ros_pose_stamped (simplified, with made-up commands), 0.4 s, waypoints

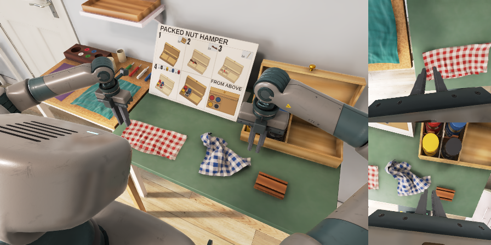R 525 -199 919, 0 0 -100, -8 -100 0, 14. L 554 320 843, 0 -4 -100, -4 -100 4, 22. Base. Camera 28 -169 1569, 61 26 -75, 33 -94 -5
right_pose: {position: {x: 0.5253, y: -0.1995, z: 0.9186}, orientation: {x: 0.999, y: -0.039, z: 0.001, w: 0.001}}
right_gripper: {position: 0.0138}
left_pose: {position: {x: 0.5535, y: 0.3204, z: 0.8435}, orientation: {x: 1.000, y: -0.022, z: 0.001, w: 0.021}}
left_gripper: {position: 0.0224}
base: {forward: 0.0000, left: 0.0000, turn_left: 0.000}

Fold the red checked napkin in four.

right_pose: {position: {x: 0.5253, y: -0.1993, z: 0.9185}, orientation: {x: 0.999, y: -0.039, z: 0.001, w: 0.000}}
left_pose: {position: {x: 0.5527, y: 0.3142, z: 0.7904}, orientation: {x: 1.000, y: -0.003, z: 0.000, w: 0.021}}
left_gripper: {position: 0.0517}
base: {forward: 0.0000, left: -0.0001, turn_left: 0.000}
